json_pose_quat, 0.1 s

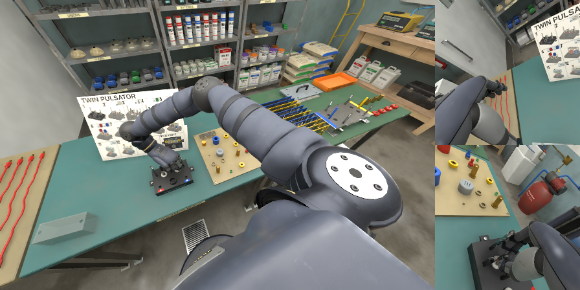R 479 -111 56, -6 -4 -100, -86 -50 7, 4, tips 15 37 124, 24 56 126, 6 55 125, -10 42 58, -22 41 53. L 574 265 348, 0 0 -100, -100 0 0, 96, tips 15 12 123, 21 -106 124, 4 -106 125, -13 -107 122, -28 -104 102. Base. Head -39 51. Camera 110 -48 605, 49 -39 -78, -63 -78 0
{"right": {"position": [0.479, -0.111, 0.056], "rotation": [0.033, 0.865, -0.500, -0.014], "gripper": 0.004, "thumb": [0.015, 0.037, 0.124], "index": [0.024, 0.056, 0.126], "middle": [0.006, 0.055, 0.125], "ring": [-0.010, 0.042, 0.058], "little": [-0.022, 0.041, 0.053]}, "left": {"position": [0.574, 0.265, 0.348], "rotation": [0.000, 0.707, -0.707, 0.000], "gripper": 0.096, "thumb": [0.015, 0.012, 0.123], "index": [0.021, -0.106, 0.124], "middle": [0.004, -0.106, 0.125], "ring": [-0.013, -0.107, 0.122], "little": [-0.028, -0.104, 0.102]}, "base": [0.000, 0.000, 0.000], "head": [-0.678, 0.890]}

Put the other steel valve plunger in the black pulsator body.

{"right": {"position": [0.479, -0.110, 0.051], "rotation": [0.048, 0.865, -0.500, 0.000], "gripper": 0.000, "thumb": [0.017, 0.044, 0.122], "index": [0.023, 0.050, 0.124], "middle": [0.006, 0.052, 0.124], "ring": [-0.010, 0.042, 0.057], "little": [-0.021, 0.041, 0.053]}, "head": [-0.675, 0.889]}
